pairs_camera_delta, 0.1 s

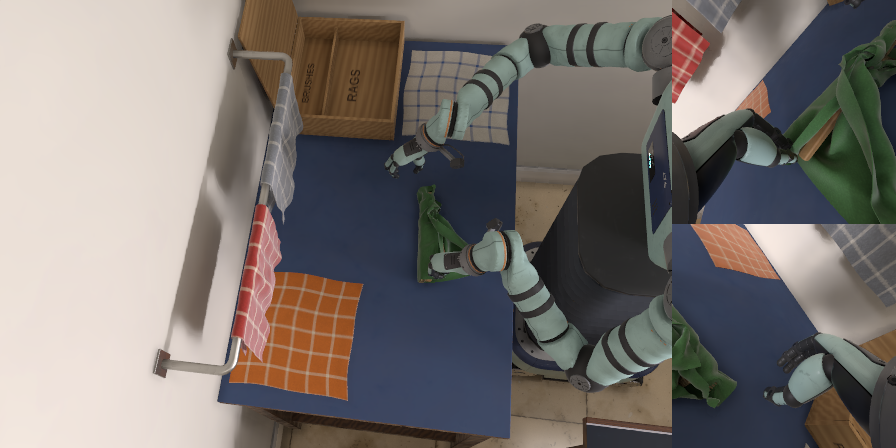R 163 -121 1445, 10 38 92, -99 16 4, 32, tips 13 17 105, 18 62 105, 4 62 105. L 231 105 1373, 4 38 92, 100 2 -5, 0, tips 12 -34 106, 19 -40 105, 3 -39 106. Base. Camera 1364, -9 -38 -92

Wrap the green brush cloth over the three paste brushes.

R: position x=+0 y=+0 z=+0 grip=+1 thumb thumb_x=+0 thumb_y=+0 thumb_z=+0 index index_x=+0 index_y=+0 index_z=+1 middle middle_x=+0 middle_y=+0 middle_z=+1 | L: position x=-5 y=-4 z=-7 thumb thumb_x=+2 thumb_y=-18 thumb_z=-6 index index_x=-3 index_y=+9 index_z=-3 middle middle_x=+0 middle_y=+5 middle_z=-3 | base forward=+0 left=+0 turn_left=+0.0
